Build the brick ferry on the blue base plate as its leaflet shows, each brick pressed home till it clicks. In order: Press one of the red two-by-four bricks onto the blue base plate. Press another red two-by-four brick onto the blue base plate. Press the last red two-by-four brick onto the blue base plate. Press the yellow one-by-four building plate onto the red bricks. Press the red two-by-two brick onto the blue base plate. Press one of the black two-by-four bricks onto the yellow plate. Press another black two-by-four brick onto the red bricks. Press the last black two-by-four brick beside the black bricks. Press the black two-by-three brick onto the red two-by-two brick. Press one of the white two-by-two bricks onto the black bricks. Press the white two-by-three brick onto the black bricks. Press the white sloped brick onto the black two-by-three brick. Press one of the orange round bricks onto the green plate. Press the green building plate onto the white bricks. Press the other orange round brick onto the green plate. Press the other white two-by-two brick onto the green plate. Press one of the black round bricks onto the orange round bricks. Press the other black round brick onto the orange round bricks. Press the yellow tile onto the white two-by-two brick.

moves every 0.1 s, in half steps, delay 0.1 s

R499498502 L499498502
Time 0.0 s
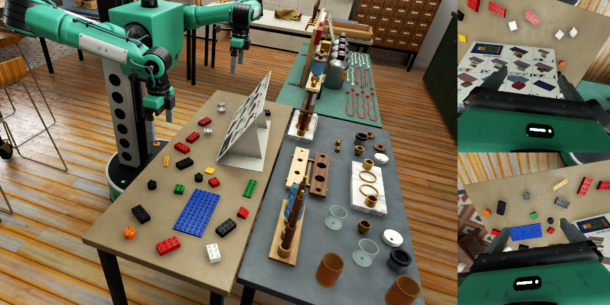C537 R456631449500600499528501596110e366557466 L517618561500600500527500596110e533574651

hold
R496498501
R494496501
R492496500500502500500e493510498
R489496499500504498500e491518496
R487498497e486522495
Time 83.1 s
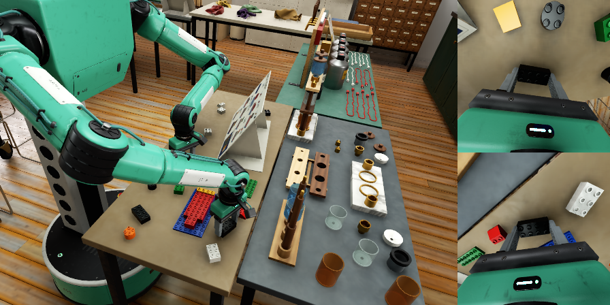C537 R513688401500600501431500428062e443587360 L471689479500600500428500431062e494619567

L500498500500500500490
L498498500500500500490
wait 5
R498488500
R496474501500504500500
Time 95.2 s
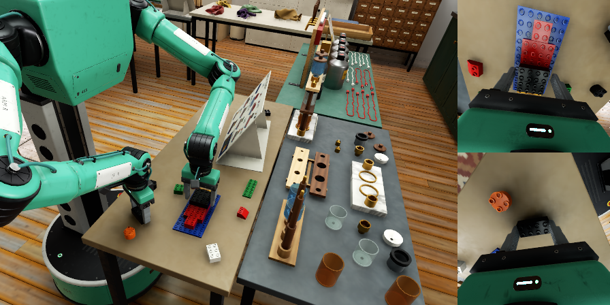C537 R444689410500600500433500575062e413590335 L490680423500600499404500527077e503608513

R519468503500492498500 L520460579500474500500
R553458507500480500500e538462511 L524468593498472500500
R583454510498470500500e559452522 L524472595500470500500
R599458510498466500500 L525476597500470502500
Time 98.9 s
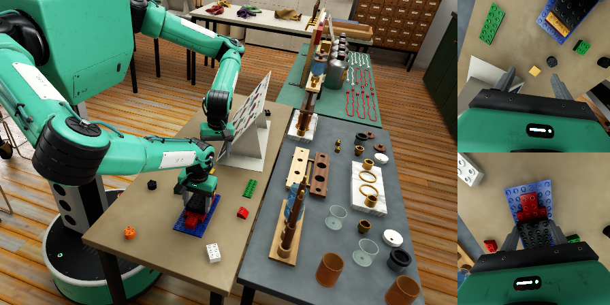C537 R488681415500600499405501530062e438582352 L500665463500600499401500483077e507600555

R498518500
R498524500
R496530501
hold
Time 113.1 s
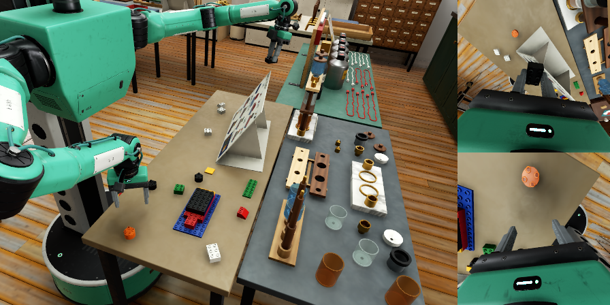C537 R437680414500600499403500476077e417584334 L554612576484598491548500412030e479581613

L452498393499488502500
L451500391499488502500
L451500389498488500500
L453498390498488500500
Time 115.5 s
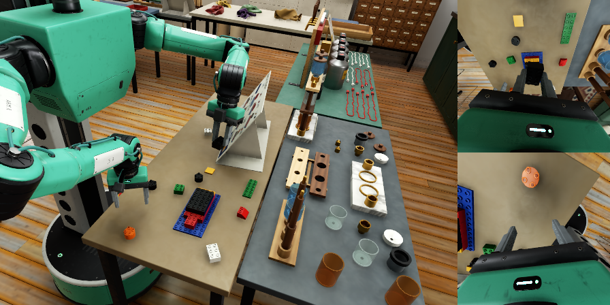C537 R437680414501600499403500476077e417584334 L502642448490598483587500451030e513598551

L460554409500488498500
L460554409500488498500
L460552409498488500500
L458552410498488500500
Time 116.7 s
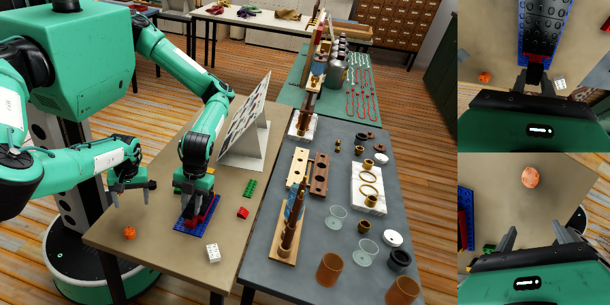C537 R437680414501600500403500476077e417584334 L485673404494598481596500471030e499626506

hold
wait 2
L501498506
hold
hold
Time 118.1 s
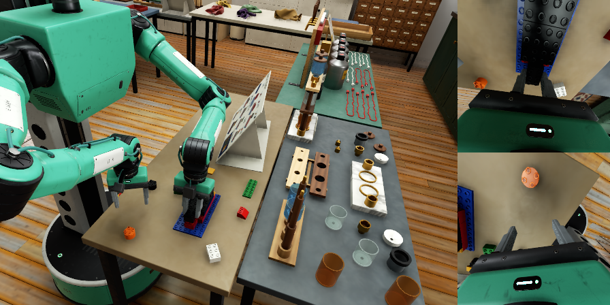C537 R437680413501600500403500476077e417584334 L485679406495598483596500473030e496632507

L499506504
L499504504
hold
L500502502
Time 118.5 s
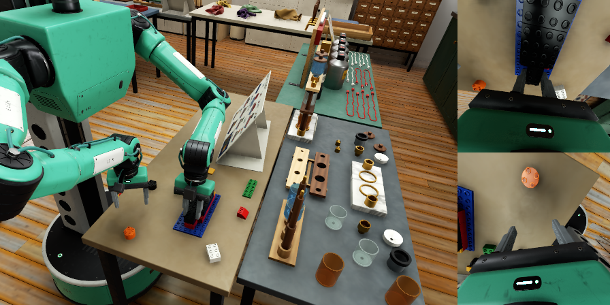C537 R437680413501600500403500476077e417584334 L486681406495598482596500473030e495633508

L500500500
L498500500
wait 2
L499502502
L499508502
L499516502
L499522502
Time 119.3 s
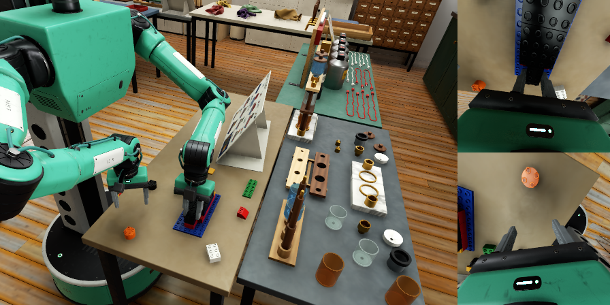C537 R437680414501600500403500476077e417584334 L486681406495598482596500473030e495633508

L499524502500500500500
L499522502
L499520502
L499512502
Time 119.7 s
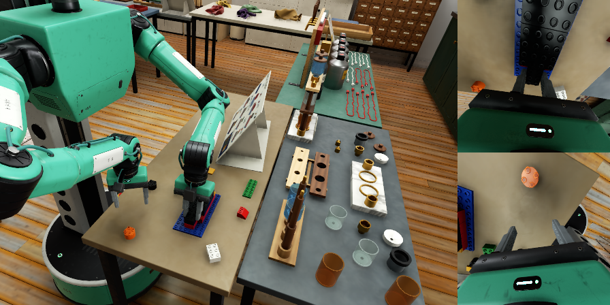C537 R437680414501600499403501476077e417584334 L486682406495598482596500473030e495633508

L499502502
hold
L498500500
hold
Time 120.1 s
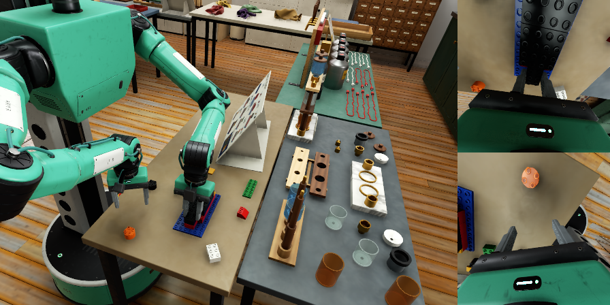C537 R437680413501600500403500476077e417584334 L486682406495598482596500473030e495634508

hold
L499500502
L499500502500500500515
hold
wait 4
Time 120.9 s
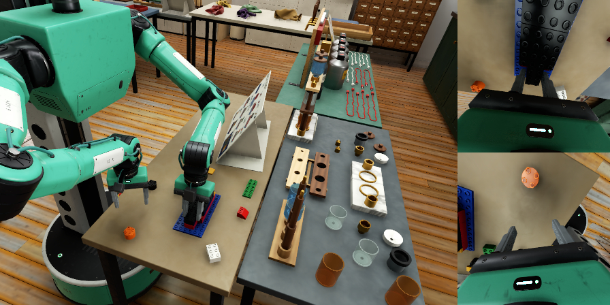C537 R437680413501600500403500476077e417584334 L485682406495598482596500473044e495634508

L499488502
L499470502
L502460524500506500505
L505462561500520498500
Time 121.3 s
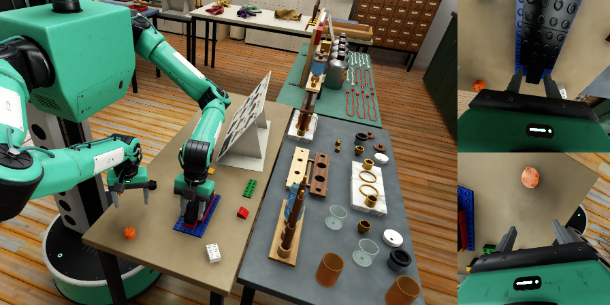C537 R437680414501600500403500476077e417584334 L485680406495598482596500473045e496633508

L510474595498530499500
L510486611498534499500
L511496615498534499500
L511500615500536498500
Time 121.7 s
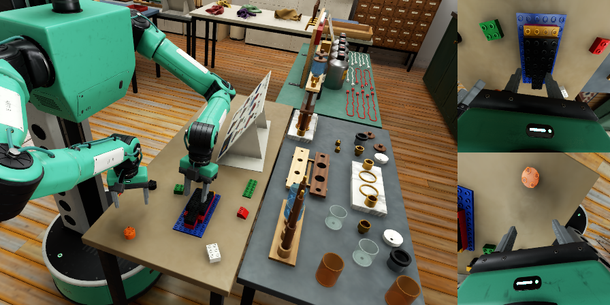C537 R437680414501600500403500476077e417584334 L487674423493598482590498456050e501631524

L511500617500536498500
L509500617500536498500
L511500615500534498500
L511500615499534496500e495468611
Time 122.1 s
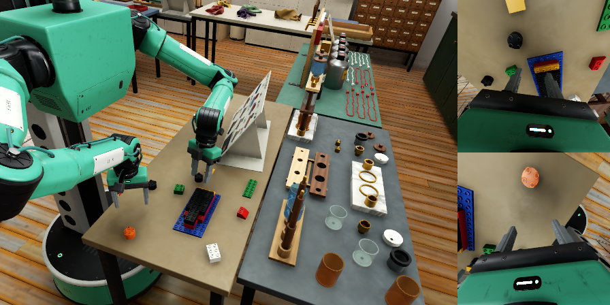C537 R437680414501600500403500476077e417584334 L489674446491598483575496435050e503628547

L511500615499534496500
L511498615499534496500
L511500615500534498500
L513500614501534498500
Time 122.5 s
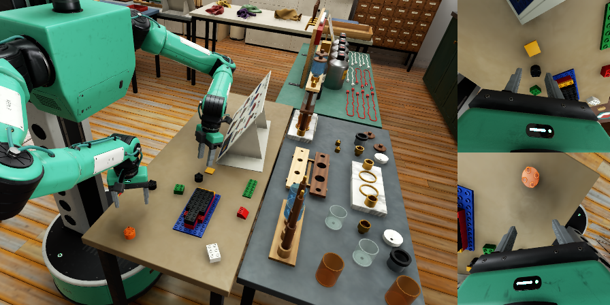C537 R437680414501600500403500476077e417584334 L491674470490598484557493418050e500621571

L512500612501534496500
L510500613501534496500
L511500615501534496500
L513498614501534496500
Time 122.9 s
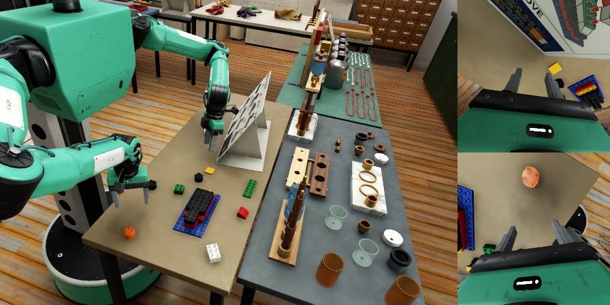C537 R437680414501600500403500476077e417584334 L493675494489599488535492407050e491613592

L513498614501534496500
L513500614501534496500
L510500613501534496500
L510498613500536494500
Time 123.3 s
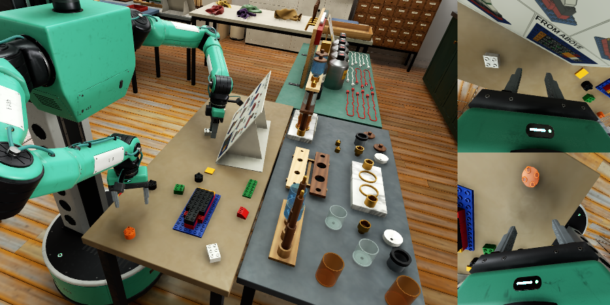C537 R437680414501600500403500476077e417584334 L496675518489599491511492401050e479602611

L510498613500536494500
L512498612500534494500
L513500614501534496500
L513500614502534493500
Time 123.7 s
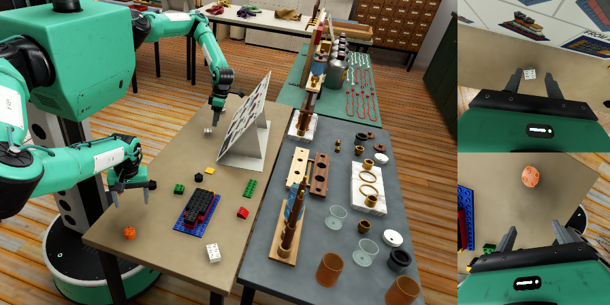C537 R437680414501600499403500476077e417584334 L498675542491599494485492401050e464589623

L513500614502534493500
L510498613502534493500
L513498614502534493500e443458521
L512500612502534493500
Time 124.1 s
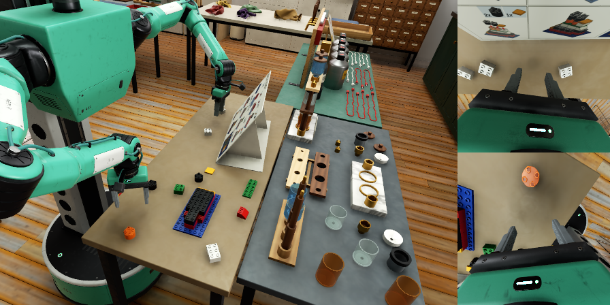C537 R437680414501600499403500476077e417584334 L501675565494600497461495408050e451576630

L513508606502532493500
L509520601502532493500
L507532577502528493500
L504538547503520495500
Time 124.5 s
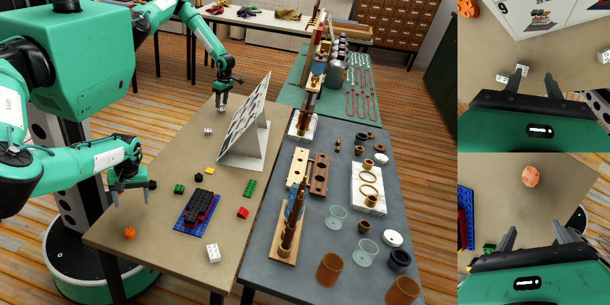C537 R437680414501600499403500476077e417584334 L503677588498600499440498420050e442569632

L501534518501512498500
hold
hold
L498496499
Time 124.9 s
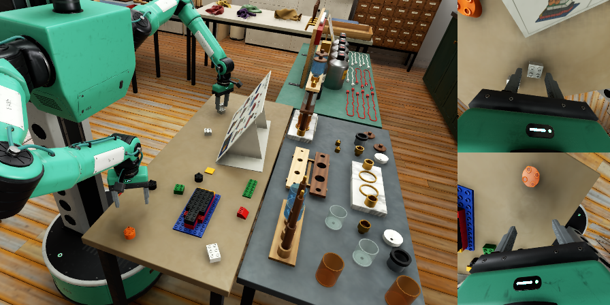C537 R437680414500600499403500476077e417584334 L504684594499600500432500426050e443570632

hold
hold
hold
L497498495
hold
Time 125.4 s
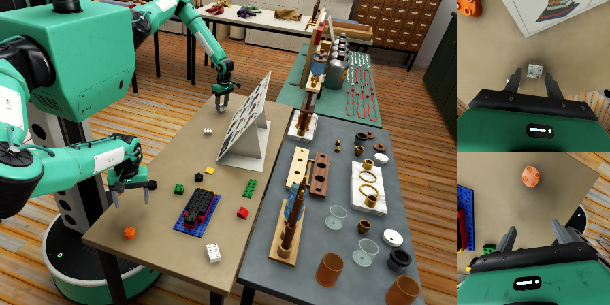C537 R437680414500600499403500476077e417584334 L504683594500600500432500426050e443570632

hold
hold
L500512498
L500526498501502498500
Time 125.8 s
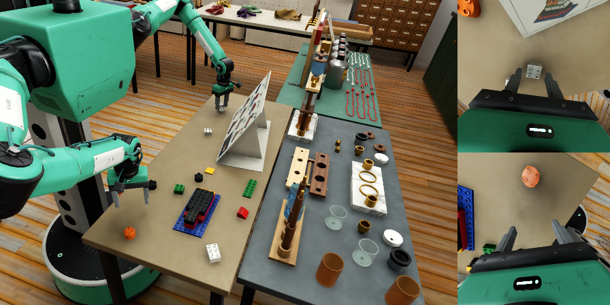C537 R437680414501600499403500476077e417584334 L504683594500600500432500426050e443570632

L500526498
L498514499500500500500
L498504500
hold
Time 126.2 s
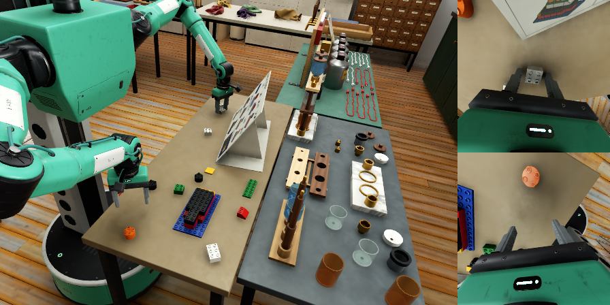C537 R437680414500600499403500476077e417584334 L504688593500600500432500427050e446572631

hold
L498498499500500500460
L498498499500500500460
L498498499500500500460
hold
L498498499500500498460
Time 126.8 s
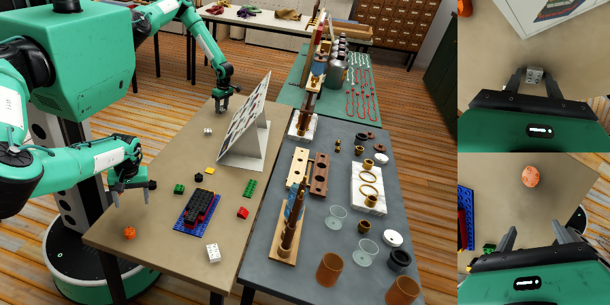C537 R437680414501600499403500476077e417584334 L504689593500600500432500427040e446572631

hold
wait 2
L500498500
hold
hold
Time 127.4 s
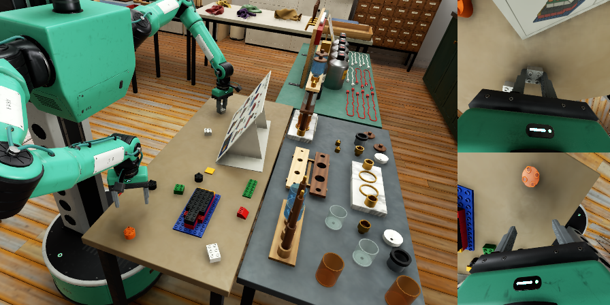C537 R437680414501600499403500476077e417584334 L504689593500600500432500427030e446572631

hold
R519498477500500500473 L498486499
R543498452e467494484 L498474492500502500500
R561498433500498500500e455496476 L494466460500508500500
R568500425e465494484 L490468422500514502500
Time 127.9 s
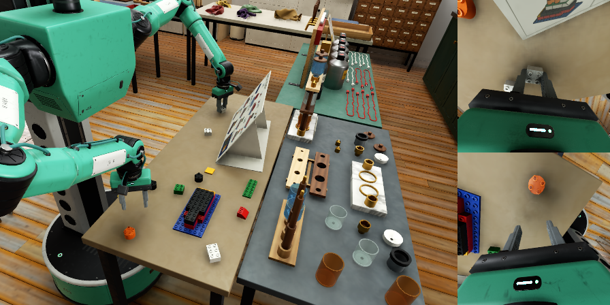C537 R442680409501600499403500476050e414583332 L504686593501600500432500427030e445571632

R577498422500498500500 L488476398502520501500
R580496426500498500500 L490484389500522500500
R586498433500496500500 L489490385500522500500
R592496441 L487488386500522500500
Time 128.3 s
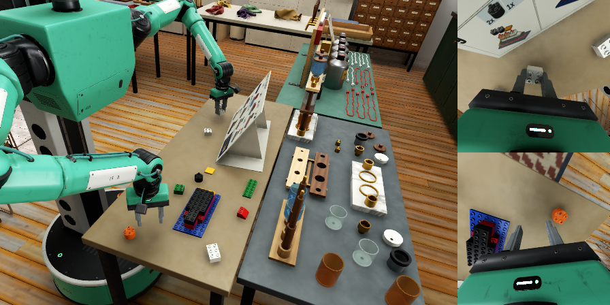C537 R457680394500600499403500475050e408581329 L503682574500600501423501436030e450575630

R598496454 L487488386500520500500
R600496464500498498500e550500524 L487488386498520500500
R603498474e557500531 L487490386498522500500
R606498479500496498500e563506536 L487490386500522500500e573562448
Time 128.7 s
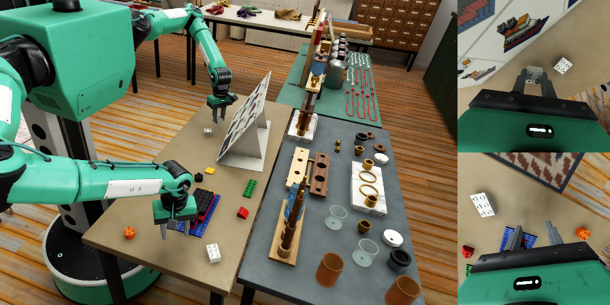C537 R478679384499600500404499473050e415581333 L501680550500600500414500449030e462587625

R599500483e561514538 L488488388500522500500e575558439
R589506485500498500500e556520539 L489488385500522500500e577558431
R563516490e543522532 L487490386500522500500e575560421
R536524495 L487488386500522500500e574556411
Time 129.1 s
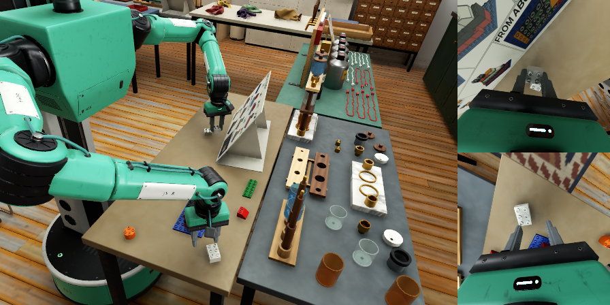C537 R499680380499600500404499471050e427583340 L499678527500600500407500463030e477599613

R514516497 L485488386500522500500e571550406
R502506500 L488488388500520500500
L487490384500522498500
L488490388498522499500
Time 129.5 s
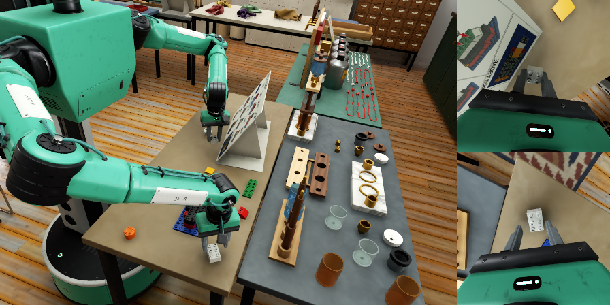C537 R504683379499600500404499471050e431585343 L497676503500600500403500478030e492610594

L488490388498522500500
L488488388500520500500
L487488386500520500500
L487488386500522498500
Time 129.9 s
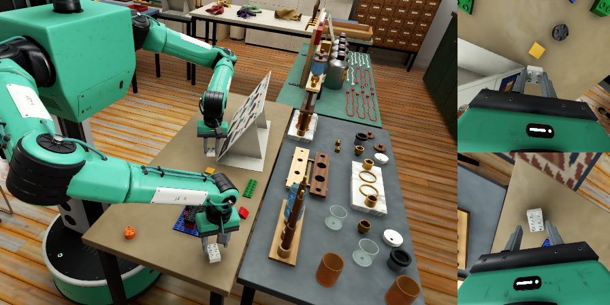C537 R504683380500600500404500471050e431585343 L495674479500600500400500493030e502617571

L488488388498522499500
L488488388498522499500
L488490388500520500500
L488492388500520500500
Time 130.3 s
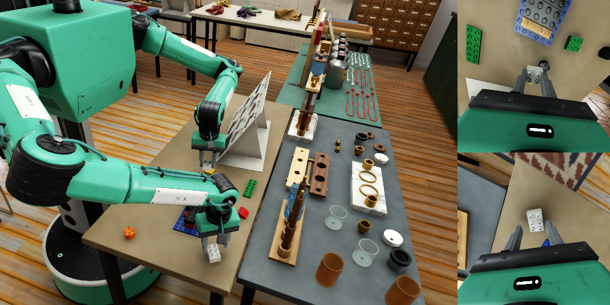C537 R504683379500600500404500471050e431585343 L494672455500600500400500509030e507619546

L489494393498520499500
L490500405498520499500
L493512432498514499500
L496522462498508500500
